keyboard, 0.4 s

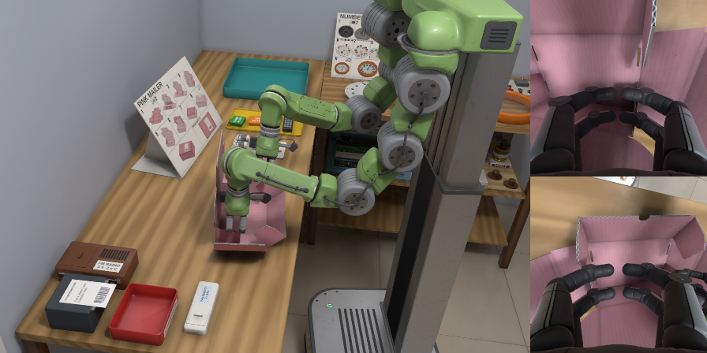R 18 951 1362, -12 97 -19, 1 -19 -98, 10, tips 18 -13 130, 18 13 131, -18 13 131, -18 -13 130. L -53 1006 1213, -4 98 20, -2 20 -98, 6, tips 18 11 131, 18 -10 131, -18 -11 130, -18 9 129. Base. Camera 1070, 2 57 82, 100 -3 0

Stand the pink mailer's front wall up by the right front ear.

R> d23 f26 w28 k1 j4 x1 L> d1 r1 w1 ring 0 2 1
